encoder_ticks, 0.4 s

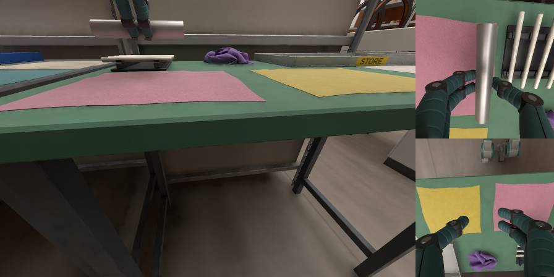R joints 139 72 -64 119 127 -104 -4, 360 -137 208, 1 0 -100, 0 100 0, 46, tips 0 -35 146, 12 29 147, -12 29 147. L joints 118 48 -64 96 -86 100 74, 519 52 74, 7 0 -100, 100 -1 7, 19, tips 0 17 145, 12 -19 146, -12 -19 146. Torso joints 362. Base. Head -9 31. Camera 181 -13 46, 84 -13 -52, -15 -99 0
3628,2865,1319,3402,3491,867,1997,46,0,-35,146,12,29,147,-12,29,147,3392,2596,1316,3136,1070,3186,2887,19,0,17,145,12,-19,146,-12,-19,146,362,0,0,2048,1951,2406

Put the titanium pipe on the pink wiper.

3570,2919,1318,3493,3460,914,1998,40,0,-30,146,12,29,147,-12,29,147,3392,2601,1313,3253,1120,3178,3001,4,0,5,140,12,-11,143,-12,-10,143,363,0,0,2048,1951,2405
